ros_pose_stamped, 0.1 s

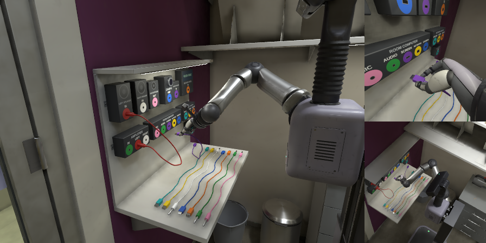R 540 -127 206, 69 17 -71, 22 -98 -2, 6, tips 14 26 105, 13 52 106, 6 37 53, -8 36 47. Base. Camera 143 675 534, 42 -86 -30, -90 -43 -4
pose: {position: {x: 0.5398, y: -0.1266, z: 0.2062}, orientation: {x: -0.919, y: -0.097, z: -0.378, w: 0.051}}
gripper: {position: 0.0062}
thumb: {thumb_x: 0.0138, thumb_y: 0.0258, thumb_z: 0.1046}
index: {index_x: 0.0128, index_y: 0.0519, index_z: 0.1061}
middle: {middle_x: 0.0058, middle_y: 0.0374, middle_z: 0.0533}
ring: {ring_x: -0.0083, ring_y: 0.0358, ring_z: 0.0474}
base: {forward: 0.0000, left: 0.0000, turn_left: 0.000}

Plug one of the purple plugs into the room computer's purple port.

pose: {position: {x: 0.5548, y: -0.1543, z: 0.2223}, orientation: {x: -0.908, y: -0.015, z: -0.418, w: 0.011}}
gripper: {position: 0.0000}
thumb: {thumb_x: 0.0145, thumb_y: 0.0332, thumb_z: 0.1025}
index: {index_x: 0.0142, index_y: 0.0433, index_z: 0.1038}
middle: {middle_x: 0.0058, middle_y: 0.0372, middle_z: 0.0537}
ring: {ring_x: -0.0083, ring_y: 0.0358, ring_z: 0.0477}
